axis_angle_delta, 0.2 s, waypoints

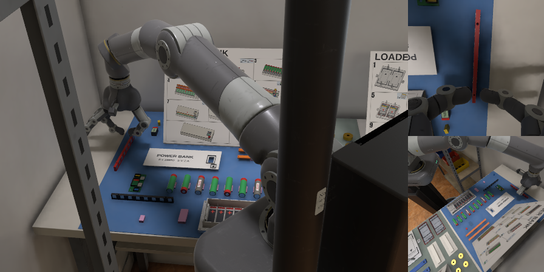R 822 -49 51, 4 3 -100, 75 66 5, 12, tips 0 -19 158, 30 125 157, 0 16 160, -30 125 157. Base. Camera -302 449 860, 67 -47 -57, -60 -79 -5

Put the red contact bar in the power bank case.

position: -0.7 0.8 -0.2; rotation: 0.92 -0.18 -0.35 0.1; gripper: 1.2; thumb: 0.0 0.0 0.0; index: 0.0 0.1 -0.1; middle: 0.0 0.0 0.0; ring: 0.0 0.1 -0.1
base: 0.0 0.0 0.0
